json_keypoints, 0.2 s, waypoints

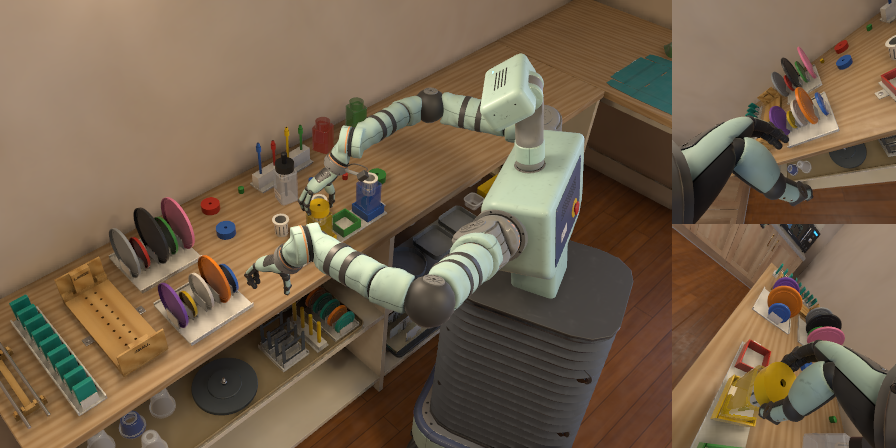R 554 115 133, -1 0 -100, 66 75 -1, 48, tips 12 9 105, 20 70 105, 5 70 105. L 485 464 201, 0 0 -100, -99 -14 0, 60, tips 13 -3 104, 20 -75 105, 6 -76 105. Base. Camera -126 1331 1361, 34 -65 -68, -89 -46 0
{"right": {"points": [555.1, 115.5, 252.6, 531.8, 89.4, 132.8, 576.9, 140.7, 132.4], "thumb": [12.1, 8.8, 104.7], "index": [20.3, 69.7, 105.4], "middle": [5.2, 69.7, 104.9]}, "left": {"points": [484.8, 464.7, 321.1, 445.0, 459.1, 201.1, 524.4, 469.9, 201.1], "thumb": [12.9, -2.7, 104.4], "index": [20.4, -75.0, 105.4], "middle": [5.6, -75.8, 105.4]}, "base": [0.0, 0.0, 0.000]}

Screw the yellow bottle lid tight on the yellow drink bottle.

{"right": {"points": [554.8, 116.0, 252.5, 529.2, 105.6, 132.7, 578.7, 125.8, 132.3], "thumb": [13.8, 26.3, 102.7], "index": [19.2, 59.2, 104.5], "middle": [5.2, 58.2, 103.0]}, "left": {"points": [484.6, 465.3, 320.8, 444.8, 459.7, 200.9, 524.3, 470.6, 200.8], "thumb": [12.9, -2.4, 104.5], "index": [20.4, -75.2, 105.4], "middle": [5.5, -76.3, 105.4]}, "base": [0.0, -0.1, 0.000]}
